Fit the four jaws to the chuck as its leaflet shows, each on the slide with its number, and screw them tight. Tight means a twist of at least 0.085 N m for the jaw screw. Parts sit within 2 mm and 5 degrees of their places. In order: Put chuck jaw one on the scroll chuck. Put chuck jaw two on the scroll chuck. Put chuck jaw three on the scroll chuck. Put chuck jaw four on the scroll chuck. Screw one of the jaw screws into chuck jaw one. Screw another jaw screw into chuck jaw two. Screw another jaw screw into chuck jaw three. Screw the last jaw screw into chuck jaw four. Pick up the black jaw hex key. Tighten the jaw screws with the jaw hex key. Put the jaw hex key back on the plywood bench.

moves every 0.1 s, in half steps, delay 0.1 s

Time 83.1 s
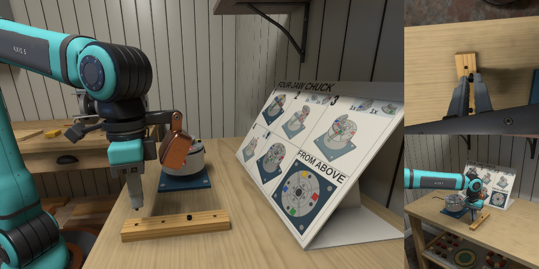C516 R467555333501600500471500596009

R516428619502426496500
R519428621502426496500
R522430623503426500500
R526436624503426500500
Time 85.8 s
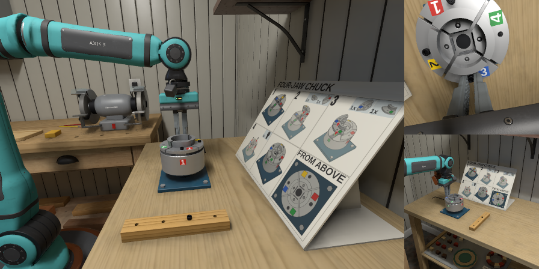C516 R482544399500600500401500489012

R498498500
R500500498
R504504500
R504504515
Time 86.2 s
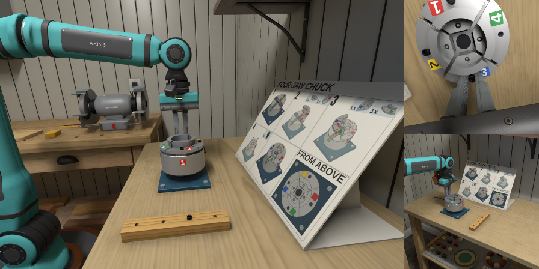C516 R482544399500600500401500489013

R499502526
R489500525500498498500
R483500510
R484498482
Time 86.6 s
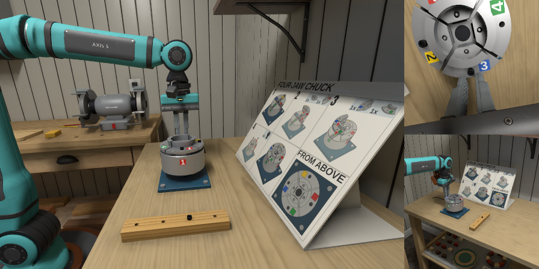C516 R482545402500600500401500489013

R494496463
R510496467
R516496480
R511498513
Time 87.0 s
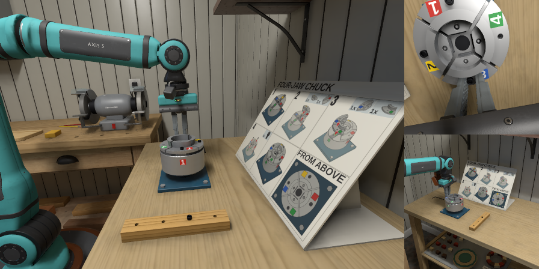C516 R482545398500600501401501488013

R502500534
R488500533
R482498516
R483498486
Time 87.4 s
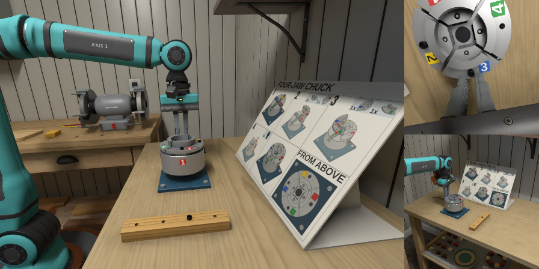C516 R482545402500600500401500489013

R494496465
R510498469
R516498480
R511498511
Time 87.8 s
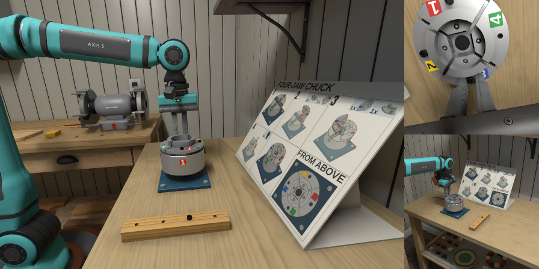C516 R482545398500600500401500488013

R502498534
R488498535
R482498518
R483498486
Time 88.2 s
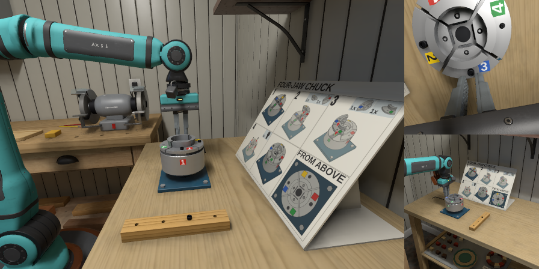C516 R482545402500600500401500489013

R494496463
R510498467
R517498478
R511498511
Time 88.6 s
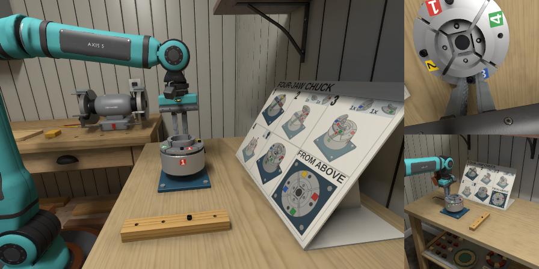C516 R482545398500600501401501488013

R502498534
R490498535
R482498516
R483498486
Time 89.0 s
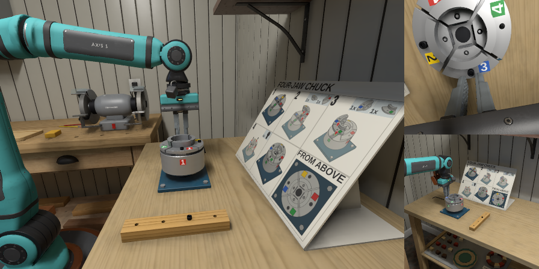C516 R482545402500600500401500489013

R492496465
R510498469
R516498480
R511496511
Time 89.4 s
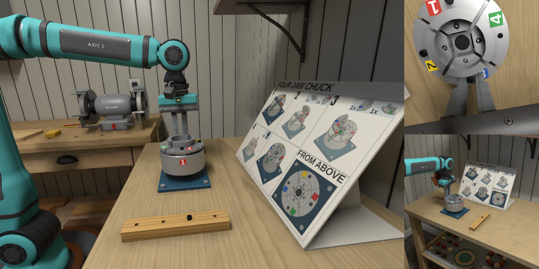C516 R482545398501600500401501488013

R502498534
R488498533
R482498516
R484498484
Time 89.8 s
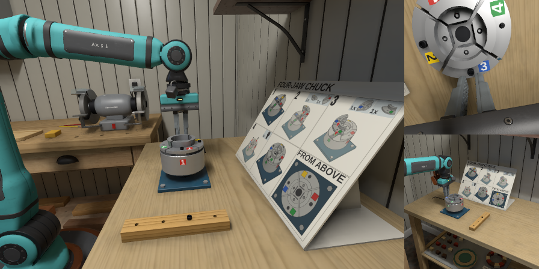C516 R482545402500600500401500489013

R492496465
R500498468
R497498475
hold
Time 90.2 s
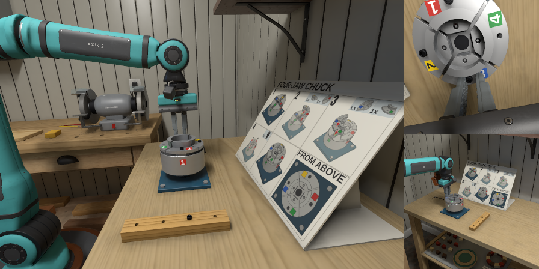C516 R481545398501600501401501488015

hold
hold
hold
R504498498
R514498504
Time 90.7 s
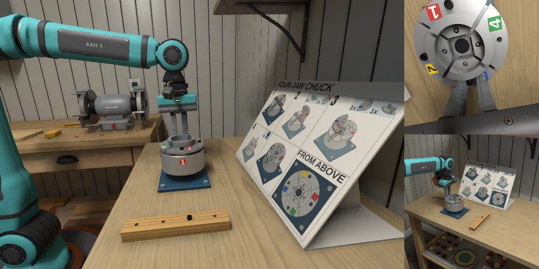C516 R481545398501600500401501489016

R512498519
R504498537
R488498533
R482498516
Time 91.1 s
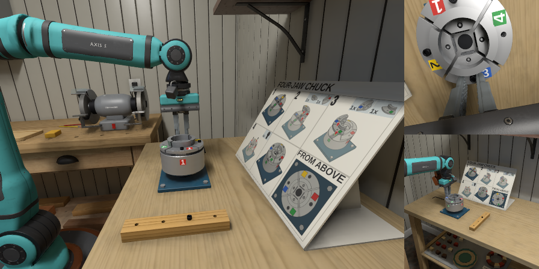C516 R482545400500600500401500489015

R483498486
R492496465
R510498467
R516498480
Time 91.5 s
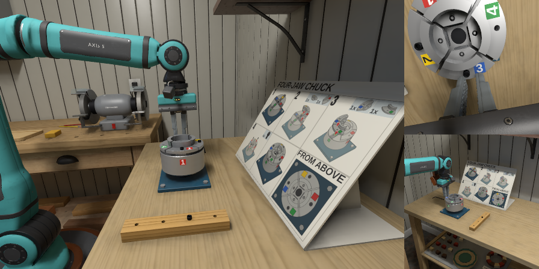C516 R481545401501600500401501488016

R513498512
R502498534
R488498533
R482498518
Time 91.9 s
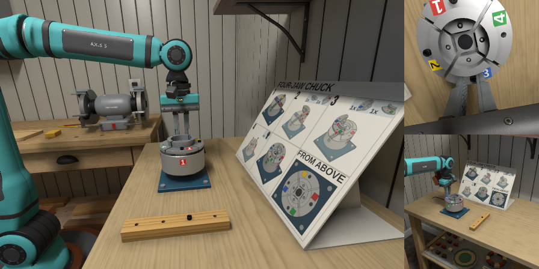C516 R482545400500600500401500489015

R483498486
R494496465
R510498467
R516498480
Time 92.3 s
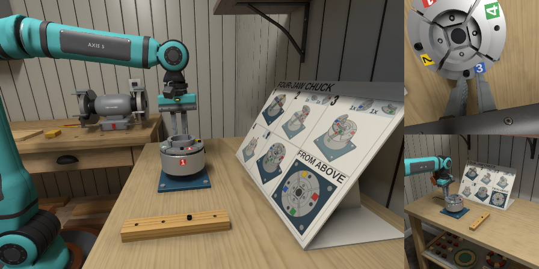C516 R481545401501600501401501488016

R511498511
R502498534
R488498535
R482498518
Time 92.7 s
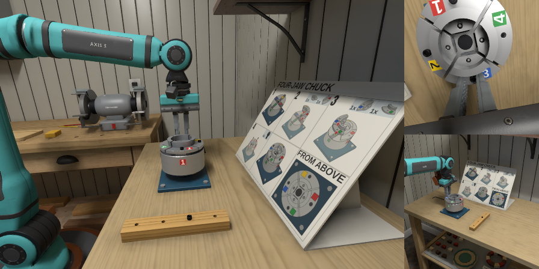C516 R482545400500600500401500489015

R483498486
R494496463
R510498467
R519498476
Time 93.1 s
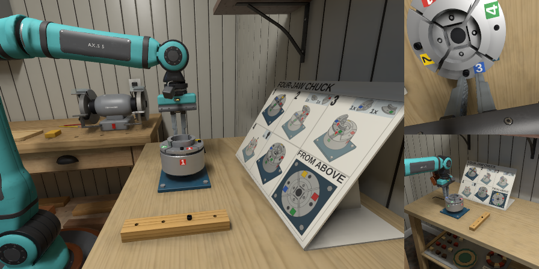C516 R480545401500600501401500488014

R517498496
R506498519
R489498529
R482498516
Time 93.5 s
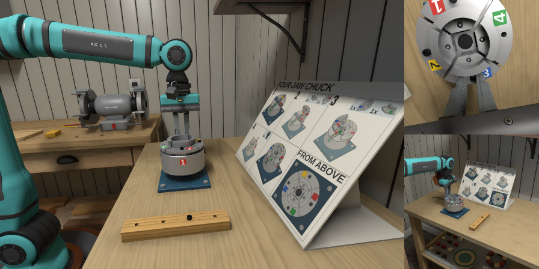C516 R482545400499600501401500489015

R483498488
R494496465
R510496467
R517498476
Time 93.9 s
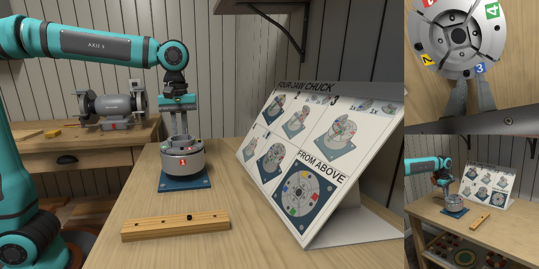C516 R481545401500600501401501488016

R512498501
R503498525498502500509
R495496526
R490494517500500500500
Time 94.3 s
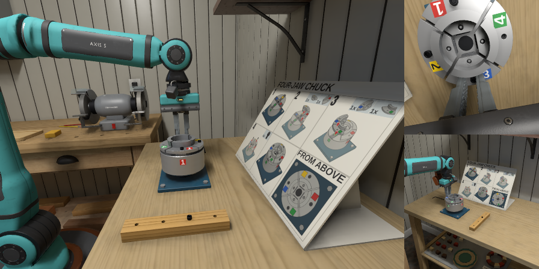C516 R483545399500600500401500489016

R490490503
R492486495
R497488494
R498492496
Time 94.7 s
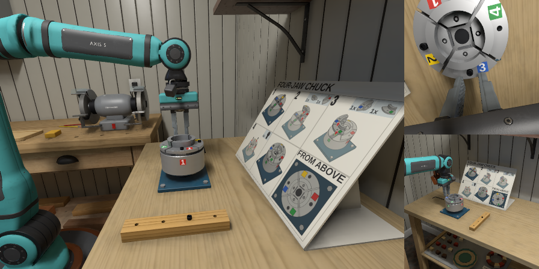C516 R481544401500600500401500489022

hold
hold
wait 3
R498486502
R498472502
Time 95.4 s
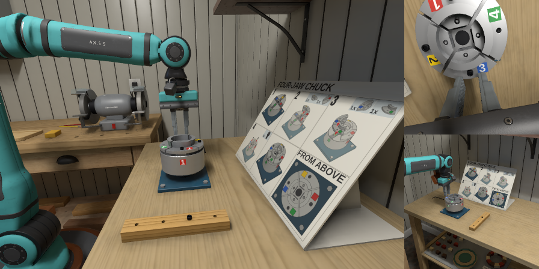C516 R482543400500600500401500489022

R499450492500506500500
R501438476500516498500
R502448440502536498500
R503468406504554498500
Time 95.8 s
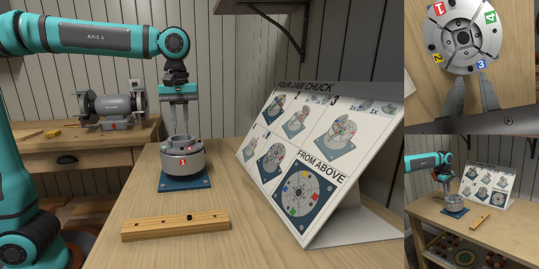C516 R482536399500600500400500492022

R506492380504566498500
R507508371504570498500
R507520369502570500500
R507530369500570500500
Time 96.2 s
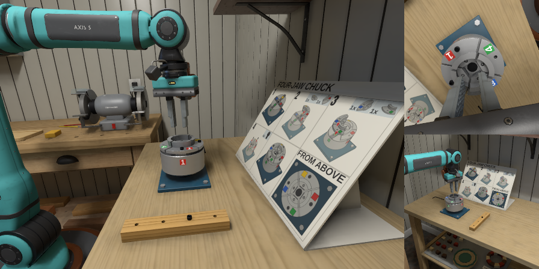C516 R483533381502600503404501528022

R508540373499570503500
R510548376497572504500
R513556382497572502500
R516564388497572503500
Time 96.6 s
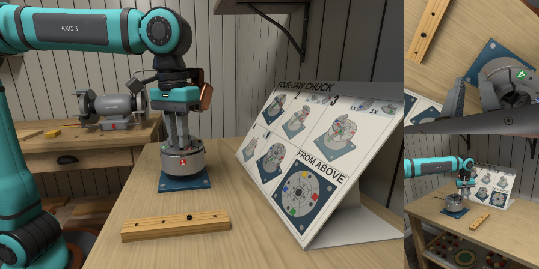C516 R485539358502600503425499566022

R515566400496568502500
R516568410496564502500
R513562429496554502500
R511554446497542501500
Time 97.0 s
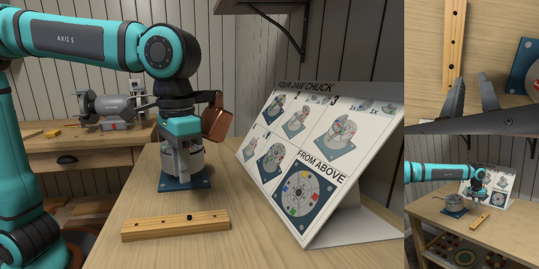C516 R488551340501600501459499591022

R508542467498528499500
R503530482498516499500
R501516494
hold
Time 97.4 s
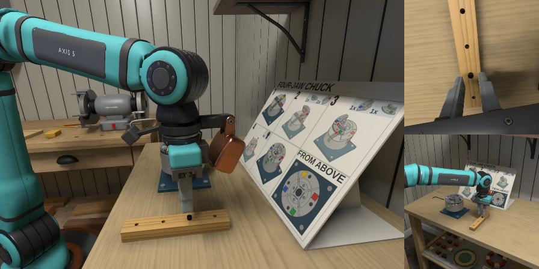C516 R490560332500600501479499598022

hold
hold
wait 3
R498510502
R500520502
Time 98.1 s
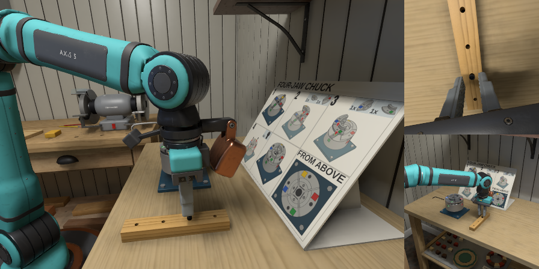C516 R490561331500600500479500598022

R500526502
R500522502
R498514502
hold
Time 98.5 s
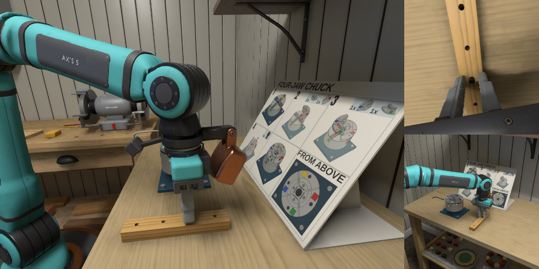C516 R490565332500600500479500598022

hold
hold
R498498502500500500478
hold
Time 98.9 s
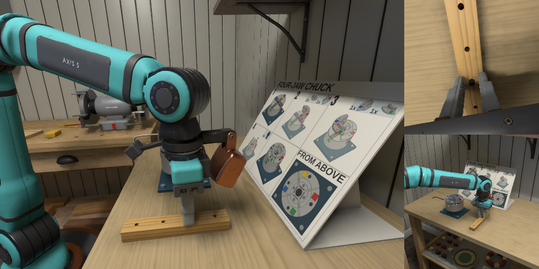C516 R490566332500600500479500598022

hold
hold
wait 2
R500486502
R500474502
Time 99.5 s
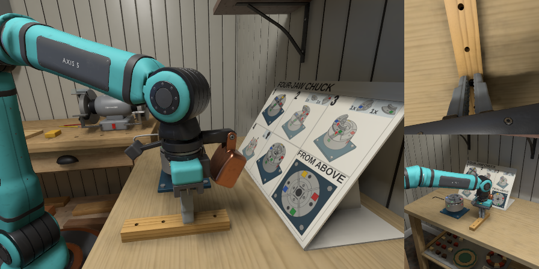C516 R490566332500600500479500598009

R497452503
R493438513498500500500
R481428539497500497500
R467426569495500497500
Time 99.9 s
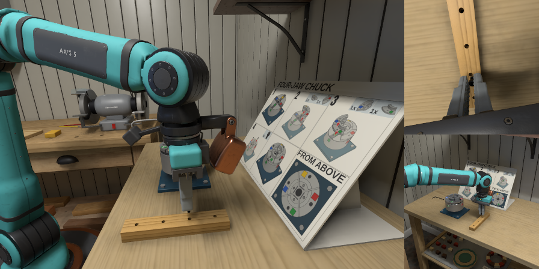C516 R490558333500600500479500598009

R451426594493502494500
R445426605493504494500
R440426610495508495500
R441428610499512496500
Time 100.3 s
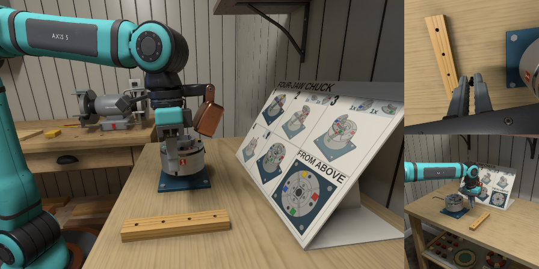C516 R482545349503600495481505598009

R443436617502512498500
R451450624506510501500
R461472624507508505500
R473492613509506507500
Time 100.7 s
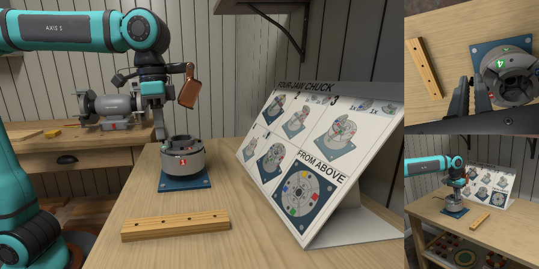C516 R472535369504600495487505599009

R484516585509504507500
R490532553
R495536526504500502500
R497528510
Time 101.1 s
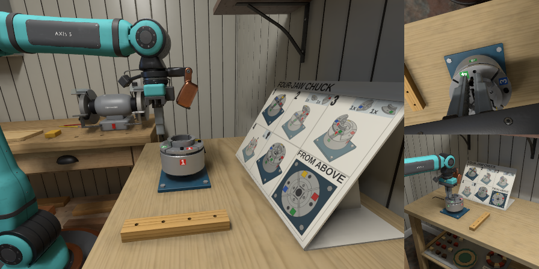C516 R470538383500600499489501599009

R498516504
hold
hold
hold
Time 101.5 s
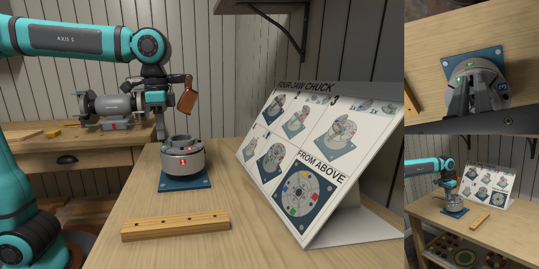C516 R470541384500600500489500599009

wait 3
R500504498
R500510498
R500514498
R498514500
R498510500
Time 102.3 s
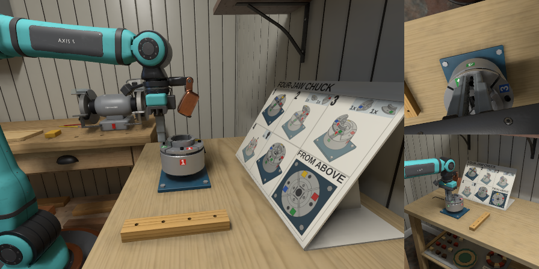C516 R470543384500600500489500599009

R498504500500500500510
R498500500500500500504
hold
R498502504
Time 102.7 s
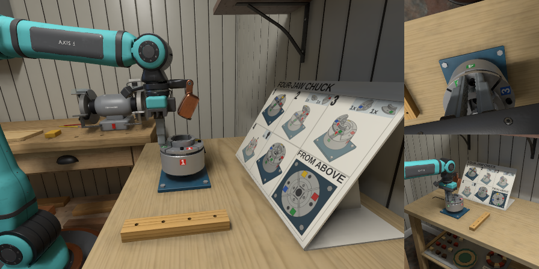C516 R470544384500600500489500599013

R495504508
R483504508
R472500503
R475498493
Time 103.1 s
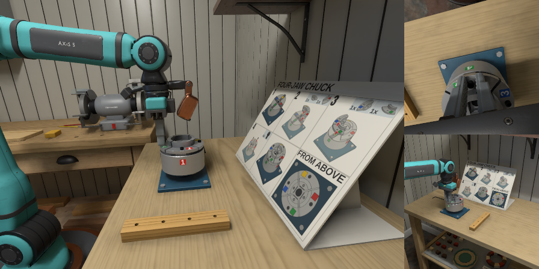C516 R469545384500600499489501599015

R488498485502500500500
R516500486
R535500496
R531500511
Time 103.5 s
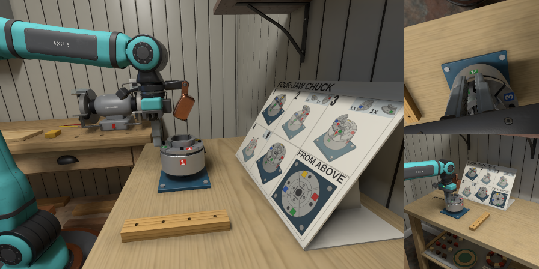C516 R468545383500600500489500599015

R516498518
R484496514
R461496506
R465498492
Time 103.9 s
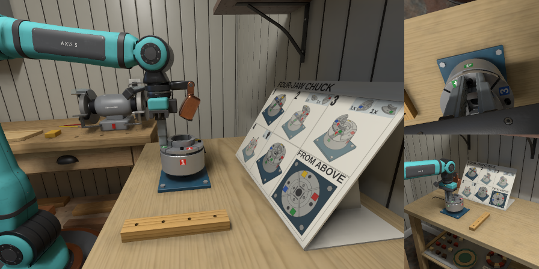C516 R470545385500600500489500599015

R482498484
R514498485
R535498496
R531498511
